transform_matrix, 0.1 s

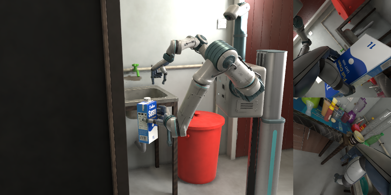R 459 -127 159, -3 0 -100, 97 -22 -3, 23, tips 15 18 122, 15 77 123, 6 36 87, -8 32 78, -18 32 70. L 502 115 29, 87 -49 2, 49 87 1, 85, tips 16 6 122, 21 -96 121, 5 -92 124, -12 -93 121, -28 -102 97. Camera 486 1284 406, 3 -97 -23, -100 -2 -3
right matrix: 0.224 0.974 -0.027 0.459 0.975 -0.224 -0.001 -0.127 -0.007 -0.026 -1.000 0.159; gripper: 0.023; thumb: 0.015 0.018 0.122; index: 0.015 0.077 0.123; middle: 0.006 0.036 0.087; ring: -0.008 0.032 0.078; little: -0.018 0.032 0.070
left matrix: 0.024 0.493 0.869 0.502 0.000 0.870 -0.494 0.115 -1.000 0.012 0.021 0.029; gripper: 0.085; thumb: 0.016 0.006 0.122; index: 0.021 -0.096 0.121; middle: 0.005 -0.092 0.124; ring: -0.012 -0.093 0.121; little: -0.028 -0.102 0.097

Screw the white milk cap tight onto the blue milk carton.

right matrix: 0.016 1.000 -0.026 0.454 1.000 -0.016 -0.007 -0.153 -0.007 -0.026 -1.000 0.166; gripper: 0.024; ring: -0.008 0.032 0.077; little: -0.018 0.033 0.070
left matrix: 0.036 0.400 0.916 0.523 -0.001 0.917 -0.400 0.172 -0.999 0.014 0.033 0.047; gripper: 0.069; thumb: 0.013 -0.040 0.118; index: 0.021 -0.080 0.123; middle: 0.004 -0.076 0.123; ring: -0.012 -0.088 0.122
